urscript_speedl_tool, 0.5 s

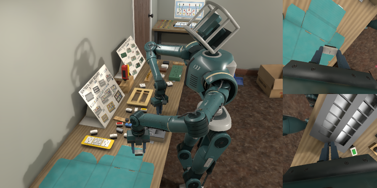R 104 976 1327, -1 100 0, -87 -1 -50, 8. L -27 907 905, 0 100 0, 100 0 5, 44. Base. Camera 1047, -1 53 85, 100 2 0

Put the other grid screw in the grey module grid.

speedl(in_tool([0.002, 0.002, 0.014, 0.00, 0.00, 0.00]), a=5) # right
rq_move(255) # right
speedl(in_tool([0.000, 0.000, 0.000, 0.00, 0.00, 0.00]), a=5) # left
rq_move(185) # left
set_base([0.000, 0.000, 0.000])
